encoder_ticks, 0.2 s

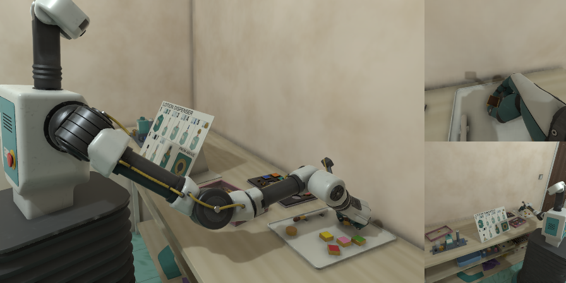R joints 48 33 55 27 -53 43, 668 -544 20, 42 33 -85, 63 -78 1, 11, tips 15 29 124, 15 67 125, 7 44 66, -10 40 59, -21 40 53. Torso joints 256. Base. Camera -221 -853 534, 67 68 -30, 72 -70 1
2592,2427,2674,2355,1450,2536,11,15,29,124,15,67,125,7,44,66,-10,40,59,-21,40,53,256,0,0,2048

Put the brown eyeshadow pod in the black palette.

2596,2430,2701,2353,1419,2546,0,16,42,120,17,54,122,7,44,65,-10,40,57,-21,41,52,256,0,0,2048
